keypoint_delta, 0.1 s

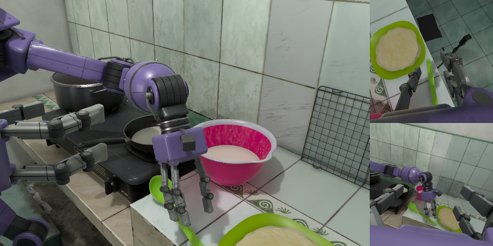R -161 197 409, 60 7 80, 80 -2 -60, 128. L 17 459 523, 21 88 -43, -87 -3 -49, 57. Camera 1313, 0 45 90, 100 0 0

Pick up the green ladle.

R500500500 L489507471493524546495512543
